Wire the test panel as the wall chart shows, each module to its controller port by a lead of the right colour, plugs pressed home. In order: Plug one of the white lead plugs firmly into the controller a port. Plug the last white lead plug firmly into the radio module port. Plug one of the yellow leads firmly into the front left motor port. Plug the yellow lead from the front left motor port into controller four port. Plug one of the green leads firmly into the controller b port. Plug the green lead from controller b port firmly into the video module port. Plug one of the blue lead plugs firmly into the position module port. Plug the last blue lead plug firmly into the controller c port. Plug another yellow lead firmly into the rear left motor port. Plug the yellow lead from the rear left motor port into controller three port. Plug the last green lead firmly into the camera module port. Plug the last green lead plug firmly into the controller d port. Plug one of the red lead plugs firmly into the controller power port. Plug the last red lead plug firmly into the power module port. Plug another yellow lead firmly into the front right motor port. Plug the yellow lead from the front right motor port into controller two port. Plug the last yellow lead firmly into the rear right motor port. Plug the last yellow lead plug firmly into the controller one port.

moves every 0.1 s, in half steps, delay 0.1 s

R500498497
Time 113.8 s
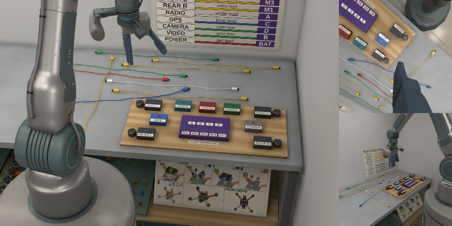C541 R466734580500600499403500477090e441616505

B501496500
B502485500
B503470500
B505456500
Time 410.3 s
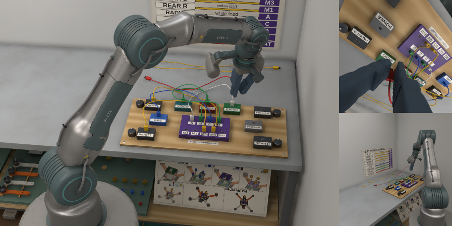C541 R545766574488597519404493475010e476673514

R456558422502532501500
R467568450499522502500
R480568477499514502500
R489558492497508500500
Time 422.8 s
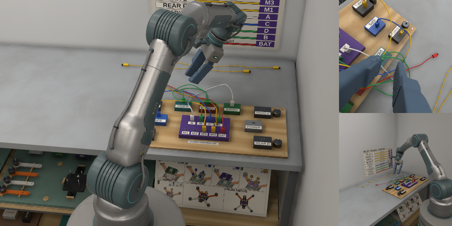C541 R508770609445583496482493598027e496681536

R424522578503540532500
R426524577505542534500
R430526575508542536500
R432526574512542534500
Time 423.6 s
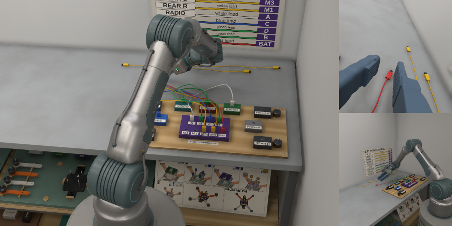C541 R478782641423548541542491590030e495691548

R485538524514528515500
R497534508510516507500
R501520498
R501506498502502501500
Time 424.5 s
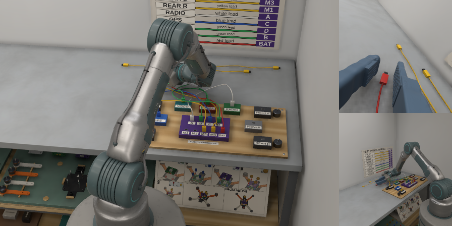C541 R475791646426536557558489581030e495696552

R493512492
R497514498
R500514497
R500510497
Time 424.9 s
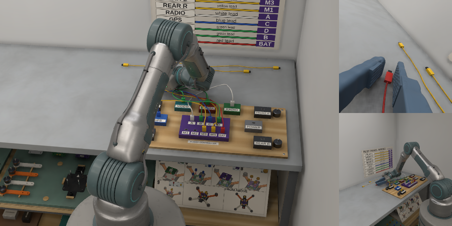C541 R474794645427535559559490580021e495697553

hold
R500504497500500497479
hold
hold
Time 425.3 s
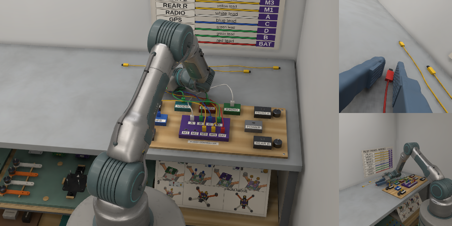C541 R474794645427535559559490580021e495697553

hold
hold
hold
R504476501
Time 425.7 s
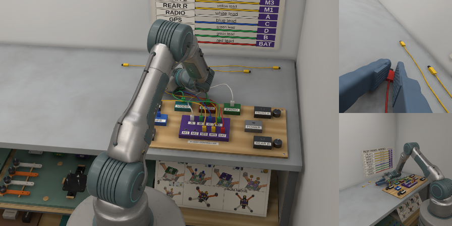C541 R474795644427536558559490580010e495697553

R510450500496500495500
R527426501491500488500
R549422505484502481500
R574432508479502474500
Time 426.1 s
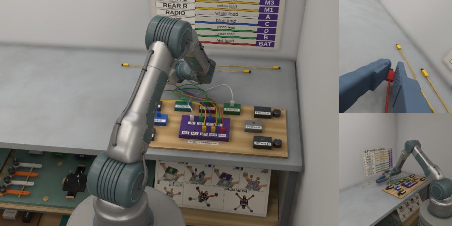C541 R477786645429540558559490580010e494691549

R594446508476502469500
R609458502475502466500
R614462491477500467500
R614462481479498469500
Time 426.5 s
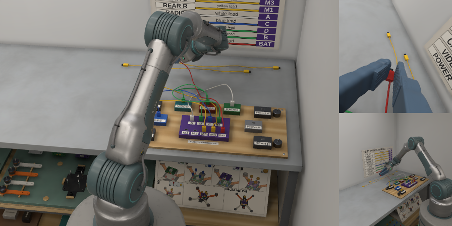C541 R496775647440563549558491581010e495686543

R612464472480492470500
R603464460481482468500
R592464452481474466500
R580464448482466464500
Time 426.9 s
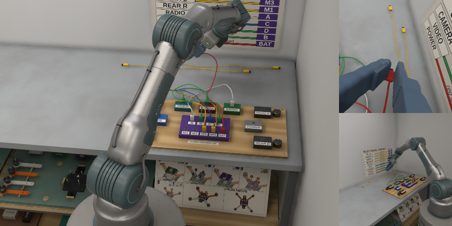C541 R521767641454582535550491586010e500688542

R569464445484462465500
R563468443485458466500
R557470441490456467500
R553474440493454470500
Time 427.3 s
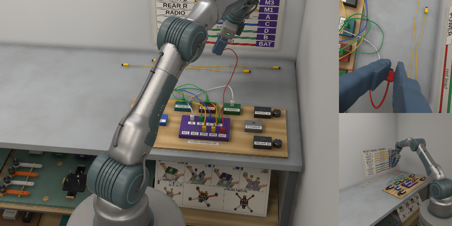C541 R537760630471594515523492597010e503690542

R547478438497450475500
R541486436498448479500
R534490435500448483500
R530492435500446487500
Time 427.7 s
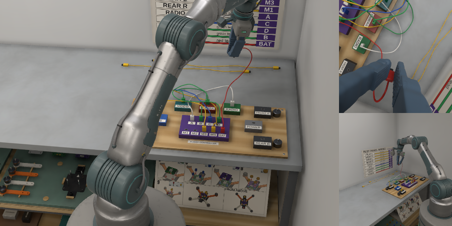C541 R549756618486599505486493599010e502685537

R528496436501446488500
R527500438503448490500
R524500435504448491500
R524502435504448491500
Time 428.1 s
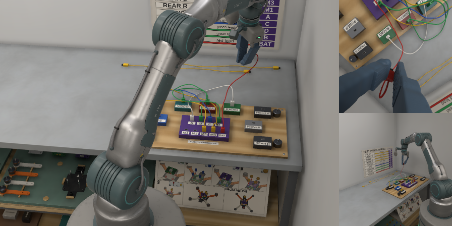C541 R555755604493600503448494585010e500677529

R521504436506448492500
R520508434509448492500
R518514433510448490500
R515516434512450491500
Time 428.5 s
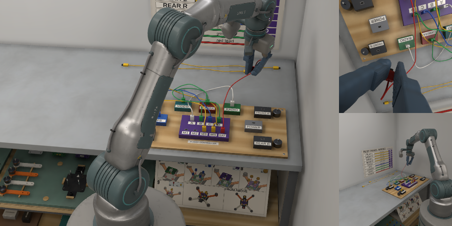C541 R560757591498600507419494559010e498671519

R514520435513452492500
R511526436515452494500
R510536437515454496500
R504556445512460497500
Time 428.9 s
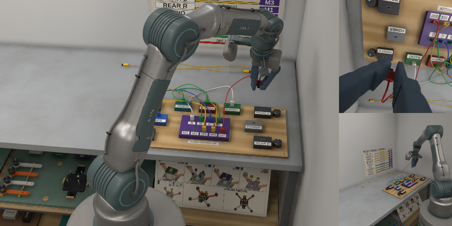C541 R563762577499599517403495525010e496665509

R498574456508468499500
R491580473506480499500
R487574488
R488560496
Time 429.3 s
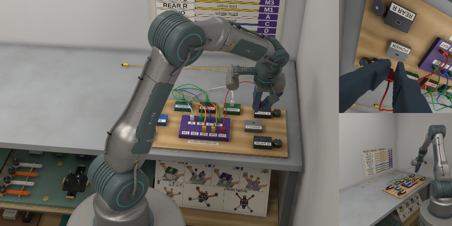C541 R563777568495597524400494501010e499666506

R491544498
R494522498
hold
hold
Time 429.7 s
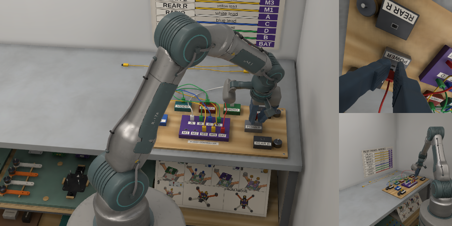C541 R562787568495597524400494501010e502668508

R500496497
hold
hold
R496504499500498500500
R493512500
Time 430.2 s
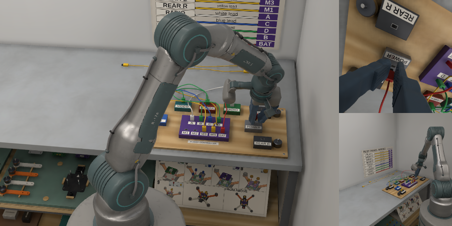C541 R562787568495597524400495501010e502668508

R494512498
R497508498
R497506498
R497506498
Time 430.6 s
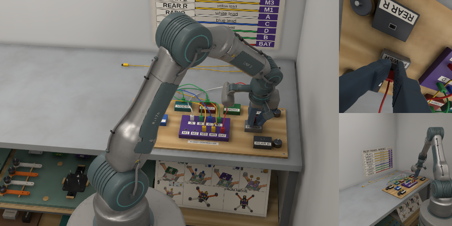C541 R561790568495597523400494500010e503669509

hold
R496504499499500502500
R498504499
hold
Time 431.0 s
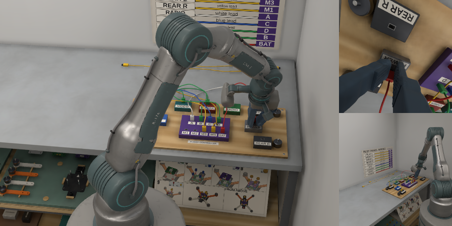C541 R561791568494597523400494500010e503669509

R498502499497500500500
R501502498494500501500
R501502498494500501500
hold
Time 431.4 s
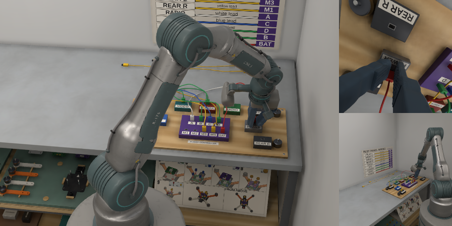C541 R561791568494598521400494500010e504670510

hold
R498504499500494500500
R497506498499490502500
R497508498499502502500
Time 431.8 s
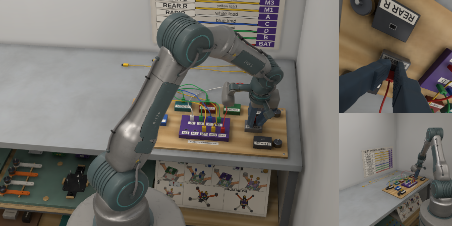C541 R561791568493598520400493497010e504670511

R496508499499516502500
R498508499497510500500
R498506499500496500500
R498502499
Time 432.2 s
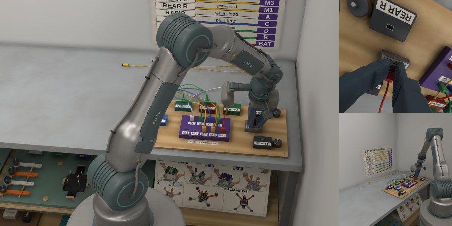C541 R560791568493598520400493502011e504670511

R500498500501496498510
hold
hold
hold
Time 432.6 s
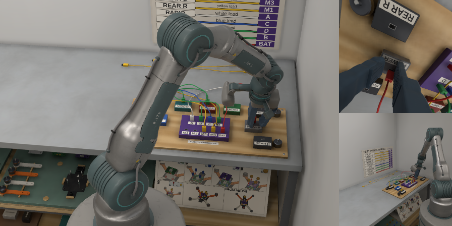C541 R561791568493598520400493499021e504670511

hold
R497498498
R494496498500502500500
R494494498487504500500
R497494500474506501500
R499494502469506501500
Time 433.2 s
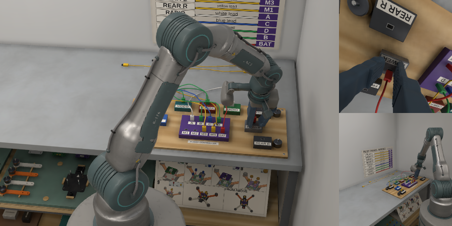C541 R560791568494598517400493501021e503670511

R498492499467506500500
R498492499467508500500
R497494500469508501500
R500496500480504500500
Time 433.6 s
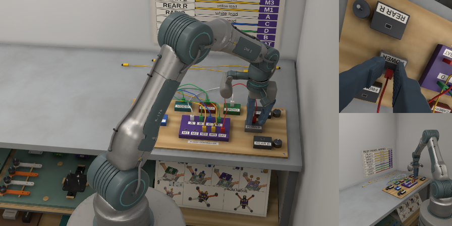C541 R560790568493600493400494507021e505674519

R502496497
R502496497500500500500
hold
hold
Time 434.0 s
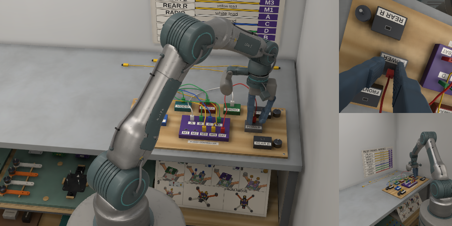C541 R561789568493599484401494510021e506677522

R497498498500500500479
hold
hold
hold
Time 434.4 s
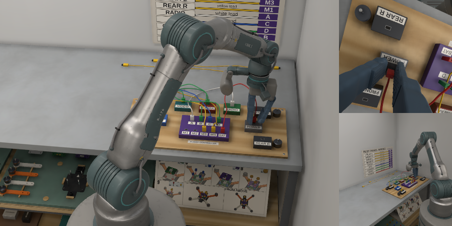C541 R560790568493598484401494510012e506677523

hold
hold
R500498497511500498500
R498500496521500498500
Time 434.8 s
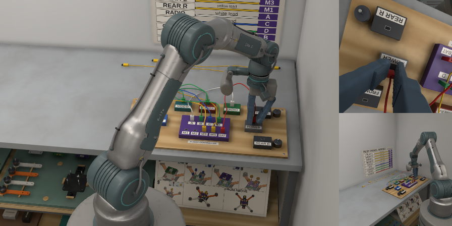C541 R560790568492598484401494511011e506677523

R498502493524500498500
R498502493518500499500
R496504495
R496508495
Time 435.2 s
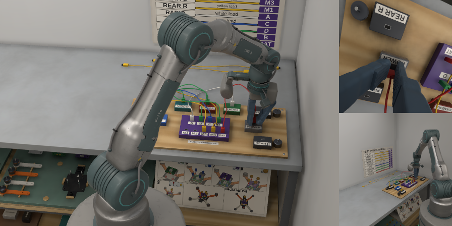C541 R560790568494600500401494510011e504673517

R495516494496498502500
R493528492495498504500
R492538491494498505500
R490544490
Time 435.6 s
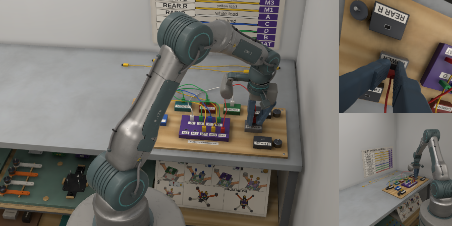C541 R560790568494600501401494510011e504673517

R489538492
R490536490494500505500
hold
hold
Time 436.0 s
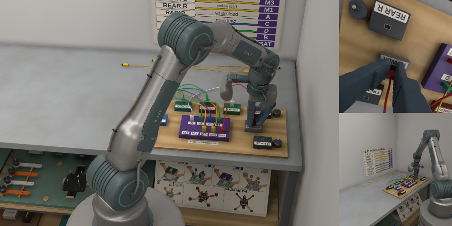C541 R560792568494600500401494510011e505673518

R495516494498498503500
R498502496500500500510
R500498497500500500508
hold
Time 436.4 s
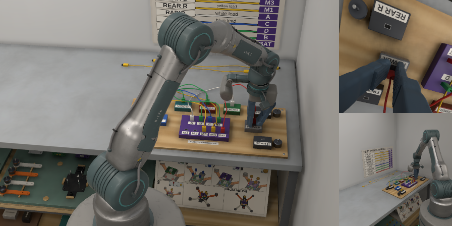C541 R560792568495600500401495510013e504673517

R500496497
hold
R500494497
R497490498
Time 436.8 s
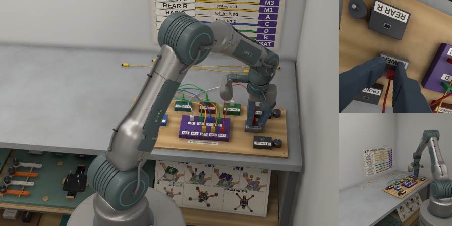C541 R560792568494600500401494510019e504673517

R497472498
R498450496500498500500
R497430490500488500500
R495420486500476500503
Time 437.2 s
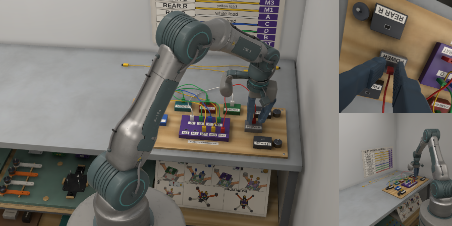C541 R560786568494600500401494509019e502671515

R495428506496464499500
R496446532490454500505
R498468556481452498500
R500480566474454495500
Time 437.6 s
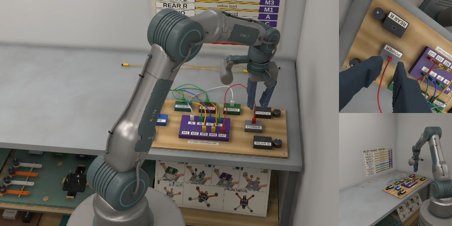C541 R560772570495600495401495484024e499669514

R503488572470456490500
R504492574470456487503
R505496576469458484500
R506502578469460481500
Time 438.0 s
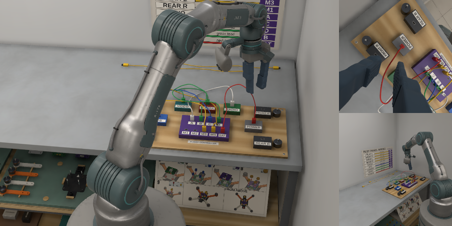C541 R561769585506597475412493454027e500678530

R508506579471460478500
R508508582473460477500
R510508583474460475500
R510512583476460472500
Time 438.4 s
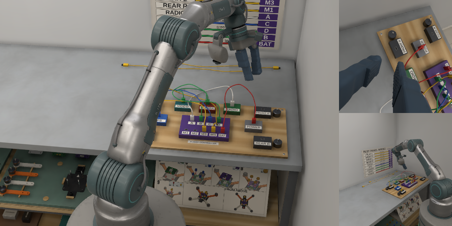C541 R563770603529587459428492431027e498693548

R510516583477460470500
R510518583479462469500
R512524584481462466500
R512526584484460465500
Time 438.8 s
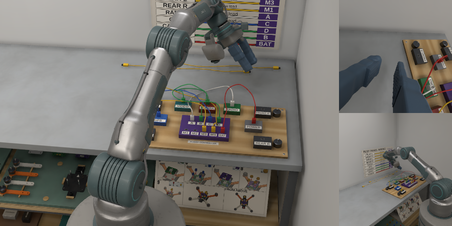C541 R565773621557570458449491415027e492709562

R511532581485460466500
R510536576488462466500
R509544564491466468500
R505546549495470474500
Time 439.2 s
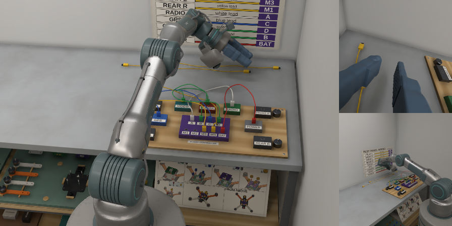C541 R568780639582548470472490405027e487724570

R504542528498480483500
R502534511499490492500
R502520501500496497500
hold
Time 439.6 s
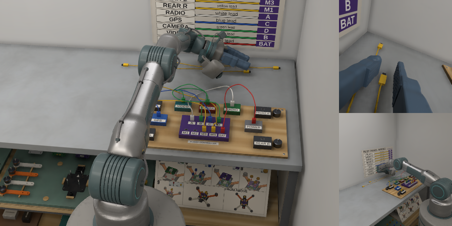C541 R568789647592536482485490402027e485731573

hold
hold
hold
R500500500500498500497
R500504503501498498493
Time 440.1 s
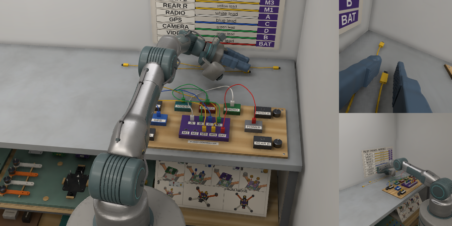C541 R569791647592536483485489402027e485731573

R503506502
R503506502
R502508501
R498512499
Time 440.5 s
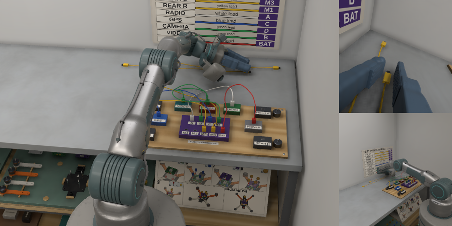C541 R570792648592535484486490401020e485734573

R500512497
R500508497
R498506496
hold
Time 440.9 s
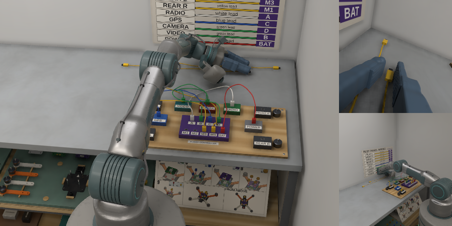C541 R570795648592535484486490401020e485736574

R498506496499498502480
hold
hold
hold
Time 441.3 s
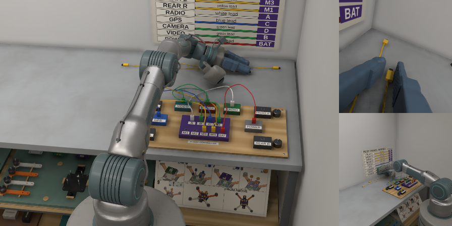C541 R570795648592535485487491401012e485736574

hold
hold
hold
hold
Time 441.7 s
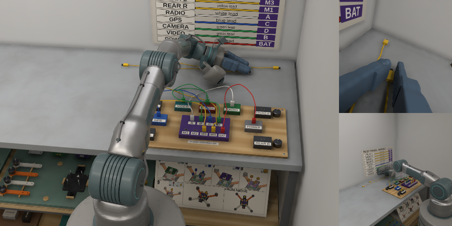C541 R570795648592535485487491401010e485736574

R497482488501504506500
R495460476503508510500
R495442454507518520500
R494442435509528532500
